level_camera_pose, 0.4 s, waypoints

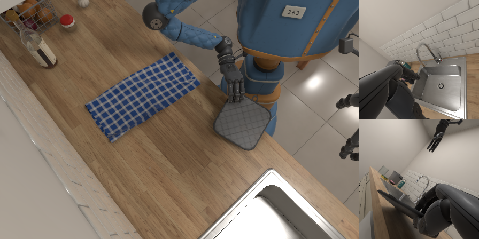R 225 917 469, 11 71 -69, 11 -70 -70, 8, tips 16 38 121, 25 62 124, 6 63 123, -14 62 120. L 365 538 199, 0 100 -1, 7 1 100, 96, tips 17 13 122, 29 -105 124, 6 -107 125, -18 -107 121. Camera 990, 0 92 38, 100 0 0
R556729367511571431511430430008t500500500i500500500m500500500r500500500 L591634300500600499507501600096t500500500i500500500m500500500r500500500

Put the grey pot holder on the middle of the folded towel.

R551713359511571431511430430000t503515494i499485495m500493498r500497499 Li500498500r500501500
